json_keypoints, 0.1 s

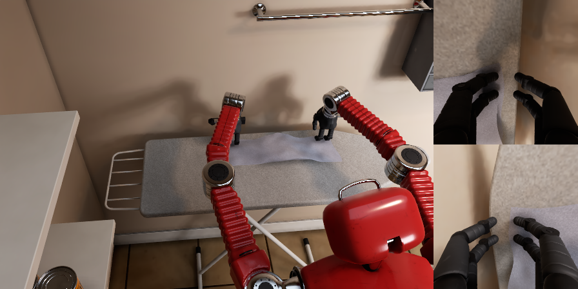R 791 -127 901, 31 -1 -95, -95 3 -31, 28, tips 19 -23 147, 18 21 147, -18 22 147, -18 -22 147. L 800 239 901, 31 -1 -95, 95 -4 31, 27, tips 19 22 147, 18 -21 146, -18 -21 146, -18 22 147. Camera -333 380 1944, 72 -5 -69, -8 -100 -1
{"right": {"points": [753.7, -126.4, 1015.3, 813.3, -128.2, 908.4, 767.8, -126.6, 893.7], "thumb": [18.5, -22.5, 147.0], "index": [18.4, 21.3, 146.6], "middle": [-18.4, 21.5, 146.6], "ring": [-18.4, -22.0, 146.7]}, "left": {"points": [762.9, 240.3, 1014.6, 822.3, 237.7, 907.8, 777.8, 239.4, 893.3], "thumb": [18.6, 22.2, 146.7], "index": [18.4, -20.6, 146.3], "middle": [-18.4, -20.6, 146.3], "ring": [-18.4, 22.4, 146.6]}}

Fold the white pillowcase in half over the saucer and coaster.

{"right": {"points": [754.3, -125.5, 1016.0, 814.4, -127.2, 909.3, 768.1, -125.6, 894.3], "thumb": [18.5, -22.6, 147.0], "index": [18.4, 22.9, 147.4], "middle": [-18.4, 22.8, 146.6], "ring": [-18.4, -21.9, 146.8]}, "left": {"points": [763.8, 240.4, 1014.8, 824.4, 237.9, 908.3, 777.3, 239.7, 893.0], "thumb": [18.7, 21.6, 146.5], "index": [18.4, -23.5, 147.3], "middle": [-18.4, -23.5, 147.3], "ring": [-18.4, 22.9, 147.2]}}
